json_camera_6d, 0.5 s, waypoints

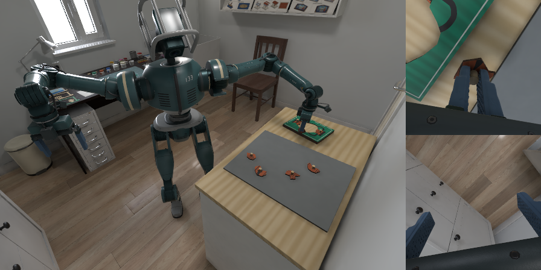R -480 50 702, 5 79 61, 97 -19 16, 110. L 535 -36 1074, 5 78 62, -51 55 -66, 11. Base. Camera 732, -5 -79 -61
{"right": {"position": [-0.480, 0.050, 0.702], "rotation": [-0.245, -0.585, 0.773, 0.968, -0.190, 0.163], "gripper": 0.110}, "left": {"position": [0.535, -0.036, 1.074], "rotation": [0.860, 0.284, -0.424, -0.509, 0.551, -0.662], "gripper": 0.011}, "base": [0.000, 0.000, 0.000]}

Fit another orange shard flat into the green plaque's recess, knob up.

{"right": {"position": [-0.480, 0.050, 0.702], "rotation": [-0.245, -0.585, 0.773, 0.968, -0.190, 0.163], "gripper": 0.110}, "left": {"position": [0.581, -0.061, 1.104], "rotation": [0.953, -0.222, 0.208, 0.300, 0.576, -0.760], "gripper": 0.000}, "base": [0.000, 0.000, 0.000]}
